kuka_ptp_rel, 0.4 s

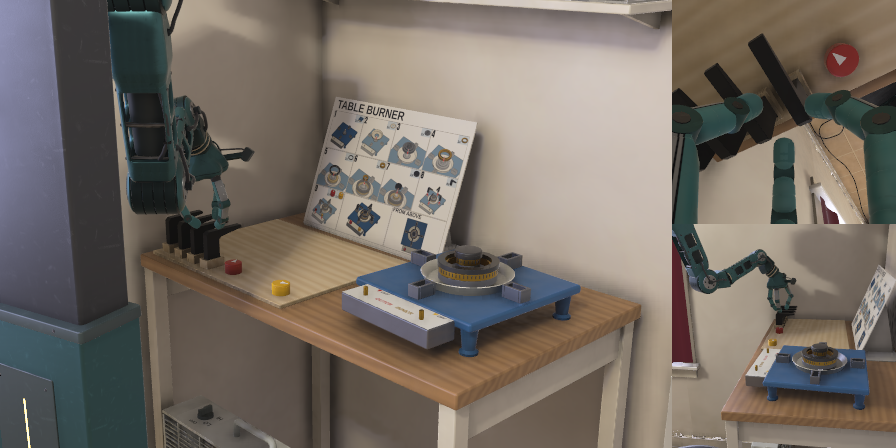R joints -33 12 100 -17 -69 -163, 476 207 104, 12 -3 -99, -96 -25 -10, 39, tips 0 -28 153, 24 14 153, -24 14 152. Torso joints 834. Base. Camera -923 -949 646, 81 50 -29, 52 -85 0

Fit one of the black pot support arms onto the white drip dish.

PTP_REL {A1 0.06, A2 -1.06, A3 -4.24, A4 -0.76, A5 5.47, A6 1.85}
GRIP(39.0)
